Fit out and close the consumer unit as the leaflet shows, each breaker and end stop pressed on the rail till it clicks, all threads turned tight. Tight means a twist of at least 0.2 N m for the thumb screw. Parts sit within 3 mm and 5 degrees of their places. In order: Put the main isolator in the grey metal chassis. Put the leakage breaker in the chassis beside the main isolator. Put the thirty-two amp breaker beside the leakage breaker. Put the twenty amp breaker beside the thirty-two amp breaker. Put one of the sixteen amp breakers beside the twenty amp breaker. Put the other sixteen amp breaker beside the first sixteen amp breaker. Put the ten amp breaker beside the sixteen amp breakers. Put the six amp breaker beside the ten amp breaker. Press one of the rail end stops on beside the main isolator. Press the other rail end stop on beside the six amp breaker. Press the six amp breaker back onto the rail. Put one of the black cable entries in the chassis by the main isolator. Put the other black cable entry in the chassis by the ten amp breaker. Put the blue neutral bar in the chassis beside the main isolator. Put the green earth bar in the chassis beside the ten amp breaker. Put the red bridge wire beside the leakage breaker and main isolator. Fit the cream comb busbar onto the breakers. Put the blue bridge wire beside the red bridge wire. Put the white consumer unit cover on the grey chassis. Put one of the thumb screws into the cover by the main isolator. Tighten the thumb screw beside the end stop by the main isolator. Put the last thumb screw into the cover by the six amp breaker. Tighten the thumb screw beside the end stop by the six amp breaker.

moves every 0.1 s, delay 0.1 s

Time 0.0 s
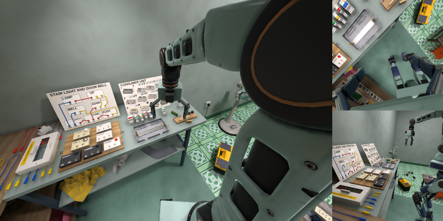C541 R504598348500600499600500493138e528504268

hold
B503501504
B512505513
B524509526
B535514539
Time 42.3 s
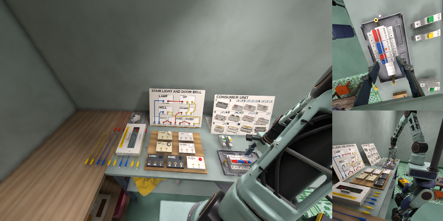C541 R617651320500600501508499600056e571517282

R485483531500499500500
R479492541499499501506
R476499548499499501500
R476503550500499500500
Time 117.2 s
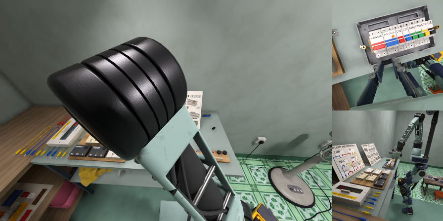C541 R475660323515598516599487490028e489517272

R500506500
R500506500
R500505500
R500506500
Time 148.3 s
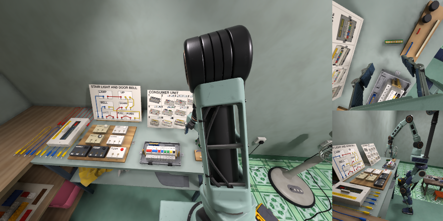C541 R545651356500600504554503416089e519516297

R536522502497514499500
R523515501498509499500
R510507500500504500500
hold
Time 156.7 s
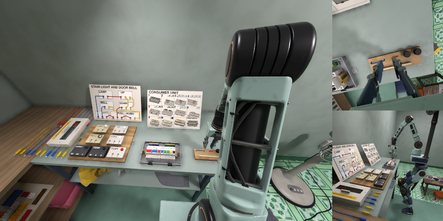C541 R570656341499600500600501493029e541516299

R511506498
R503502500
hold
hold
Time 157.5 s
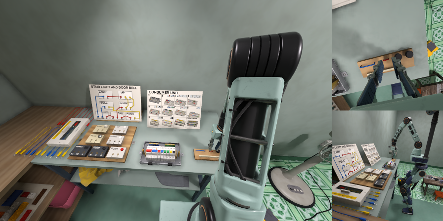C541 R574659341500600497600500492029e541519304

R496512504496501500500
R497513502497500500500
R499510501
R500508500
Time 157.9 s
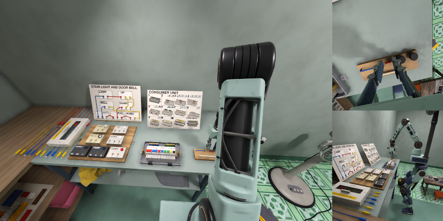C541 R573664342500600491600500491029e541524309

hold
hold
hold
R500500500500500500481
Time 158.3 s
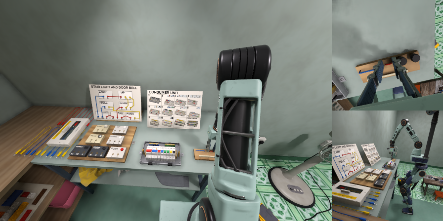C541 R573665343499600491600500491029e541524310

hold
hold
hold
hold
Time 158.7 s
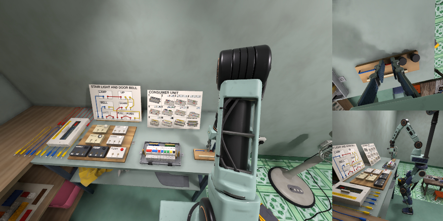C541 R573665343499600491600500491021e541524310

hold
R500497500
R500493500
R496487500
R491481500
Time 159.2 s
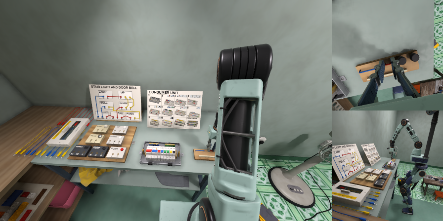C541 R573663343500600491600500491021e540522307

R480473501
R470468502501500500500
R461466502
R456468502501500500500
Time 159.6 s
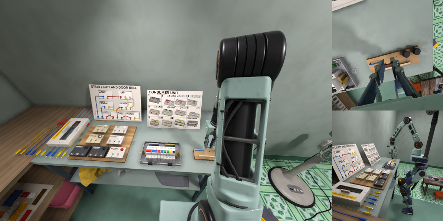C541 R563651343500600493600499491021e532514296

R451476503
R447483503501500501500
R444488503
R442491503501500501500
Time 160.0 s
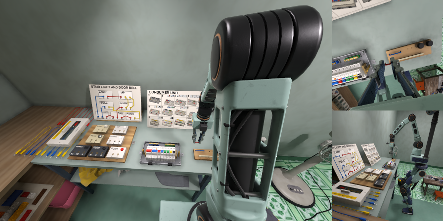C541 R544641345500600494600499491021e527510288

R441492503
R442492503501500501500
R442493504502500501500
R443496503502500501500
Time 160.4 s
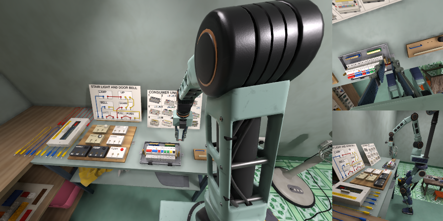C541 R515637347501600496600499491021e519510283

R445503503e478506502
R446511503501500501500
R451521503
R458528502502500501500
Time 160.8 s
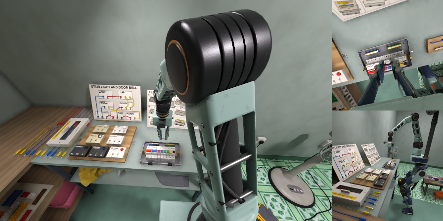C541 R491639348501600497600499491021e508514287

R470530502
R482526501
R492519501
R498511500
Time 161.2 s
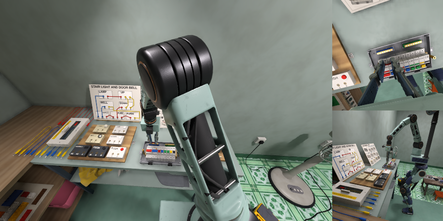C541 R480651349500600499600499491021e501519292

R501505499
hold
hold
hold
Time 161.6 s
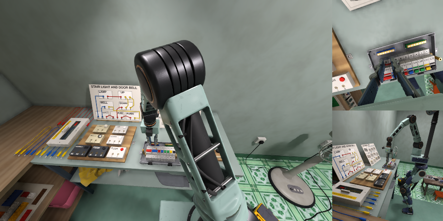C541 R479654349500600499600500491021e500520293

R500501500
R500501500499500500500
R500502500
R500503499498499500500
R501503499498499500500
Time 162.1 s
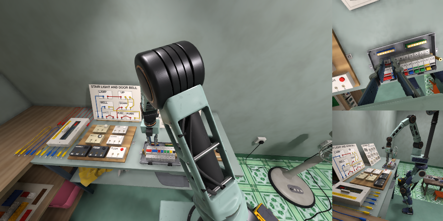C541 R479654349500600498600500491021e500520294

R501503499498500500500
R501504499
R500505500
R500504500
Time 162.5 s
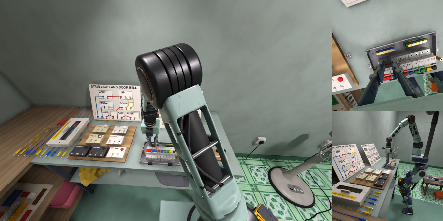C541 R479656349500600495600500492021e500522296

R500502500
hold
hold
R500501500500499500500
R500502500500498500500
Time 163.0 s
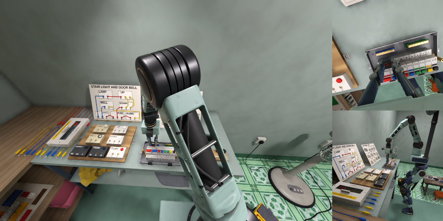C541 R479657349500600495600500492021e500522296

R500503500500497500500
R500504500500496500500
R500504500500497500500
R500503500500498500500
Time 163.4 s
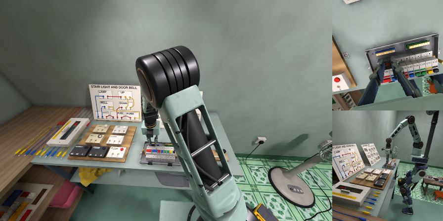C541 R479658349500600495600500496021e500522297

hold
hold
R500500500500500500510
R500500500500500500508
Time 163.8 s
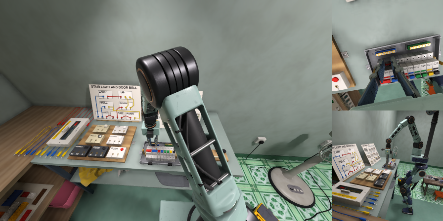C541 R479659349500600495600500498021e500523297

hold
hold
hold
R500497500
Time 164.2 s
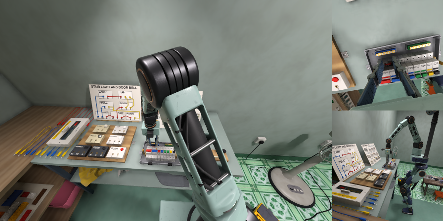C541 R479659349500600495600500498029e500523297

R500493500
R500488499501500500500
R500485499502500500500
R500486499502500500500
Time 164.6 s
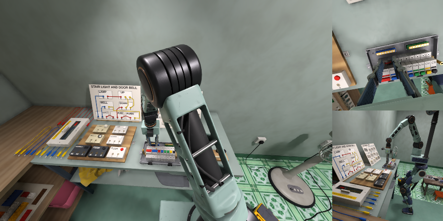C541 R479656348500600496600500498029e500521295

R500491500502500500500
hold
R500499500
hold
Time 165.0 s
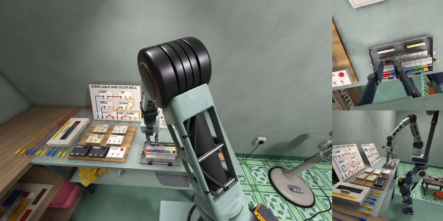C541 R479652348500600499600500498029e502519292

hold
R506496499500496500500
R514491497500492500500
R527483495500486500500
R538479493500479500500
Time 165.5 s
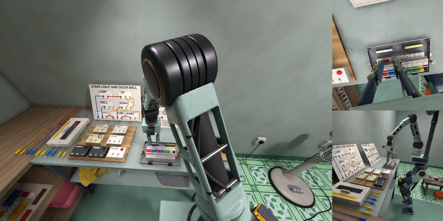C541 R482650348500600499600500504029e505517291

R548482490500473500500
R554489489500470500500
R557497489500468499500
R559502489500467499500
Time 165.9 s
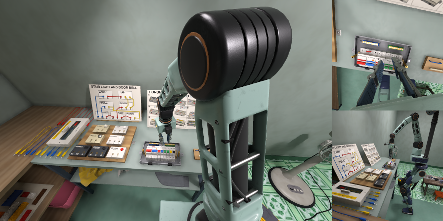C541 R502642343499600500591501542029e519510284

R561504489500466499500
R560504489500467499500
R558508489500468499500
R556514489500468498497
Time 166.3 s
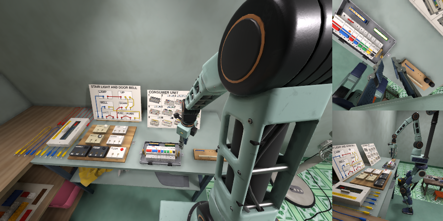C541 R532644337499600500555501584029e532507280

R551522490500471498500
R544527491500475499500e515508523
R533523494500482499500
R521516496500488499500
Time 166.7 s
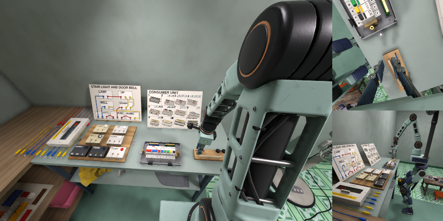C541 R552654332499600500517500599026e539510288

R510508498500494499500
R503502500500498499500
hold
hold
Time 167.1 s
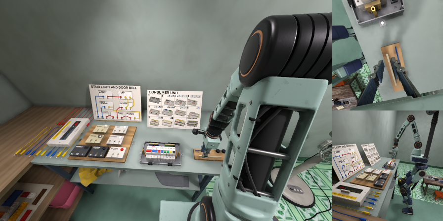C541 R556657332499600500509500600026e541511290

R500502500
R500505500
R500508500
R499511500500500500497
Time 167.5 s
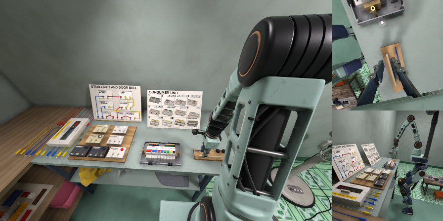C541 R556658332500600500509500600026e541512291

R499513500
R500513500
R500510500
R500506500
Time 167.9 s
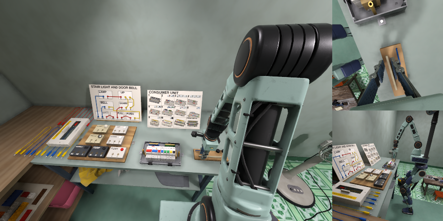C541 R556663332500600500509500600023e543515296

R500503500
hold
hold
R500500500500499500477
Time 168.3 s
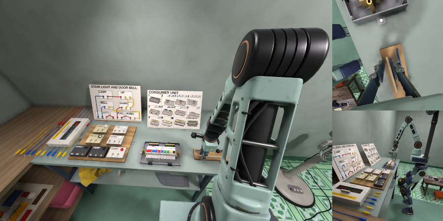C541 R556665332500600500509500600023e543515297

hold
hold
hold
hold
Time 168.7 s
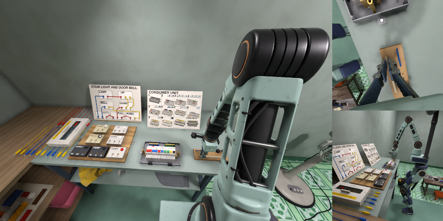C541 R556665332500600500508500600006e543515297

hold
hold
hold
R500496500
R499492500
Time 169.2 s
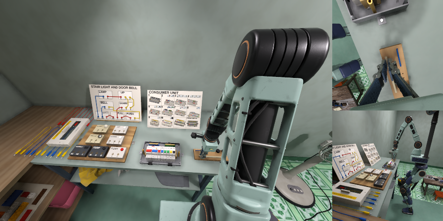C541 R556664332500600500508500600006e543515297

R495484500
R489476499501500500500
R479467498
R468461498502500501500
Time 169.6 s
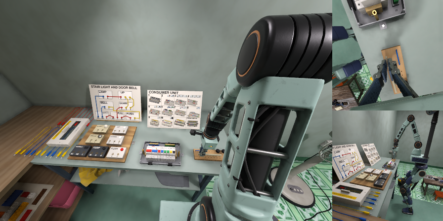C541 R551654332500600501508499600006e538509286

R458463498502500502500
R451469497502500502500
R444478497503500503500
R440485497504500503500
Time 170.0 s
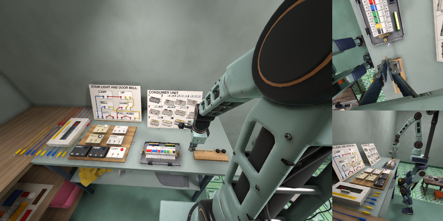C541 R530640331498600506508494599006e533504268

R439489496504500503500
R437491496503500503500
R439498496503500503500
R443508497503500503500
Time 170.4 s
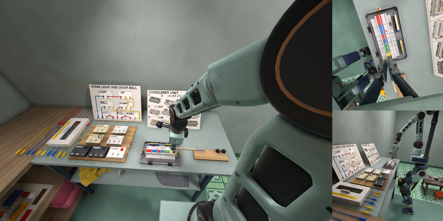C541 R507636330496599511509489599006e530504264

R450519498503500503500
R458526498503500503500
R471527498
R484522498501500502500
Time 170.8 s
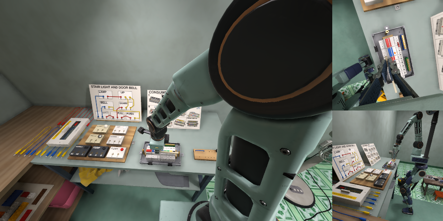C541 R487645329494599515509485598006e523506273

R493515500
R498509500
R500505500
hold
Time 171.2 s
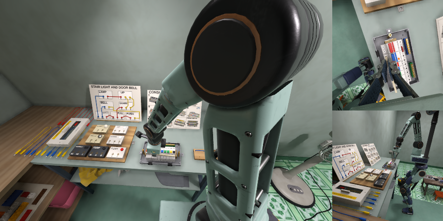C541 R484651329492598516509485598006e519508279

R500500500
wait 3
R500501500
R501502500
R501503500
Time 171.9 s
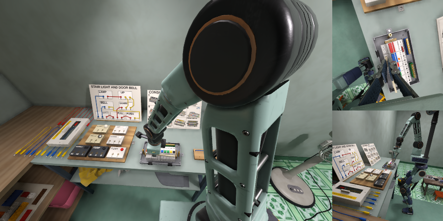C541 R484651329492598516509485598006e518508280

R501503500
R501504500
R500505500500500499500
R500505500
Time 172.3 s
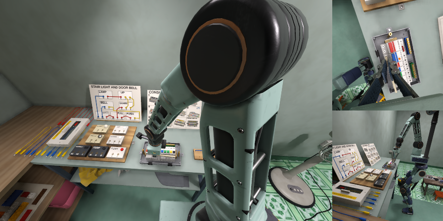C541 R485653329493598516509485598006e518509281

R500504500
R500504499
R500503500
R500502500
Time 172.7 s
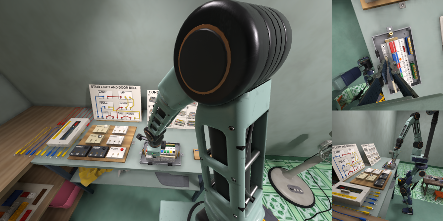C541 R484655329493598516509484598006e516510282

R500502500
hold
hold
R500500500
R500498500
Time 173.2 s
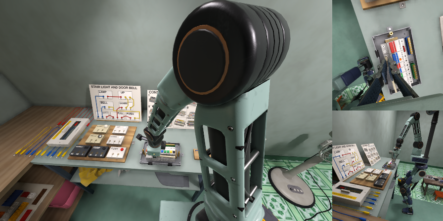C541 R484655329493598516509484598006e516510282

R500495500
R500493500
R500494500
R500497500
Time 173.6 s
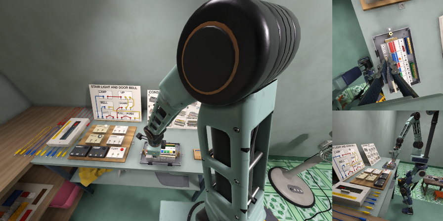C541 R485653329493598516509485598006e517509281

R500499500
hold
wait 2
R500501500
R500503500
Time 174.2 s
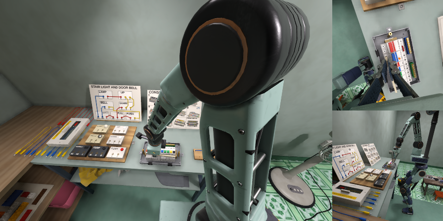C541 R485652329493598516509485598006e518509280

R500505500
R500505500
R500505500
R500504500
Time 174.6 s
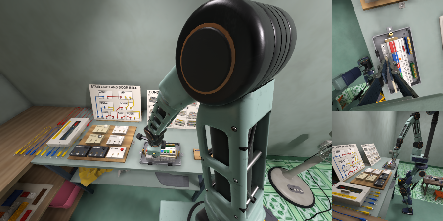C541 R485654329493598516509485598006e517510282

hold
R500502500
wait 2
R500500500
R500498500
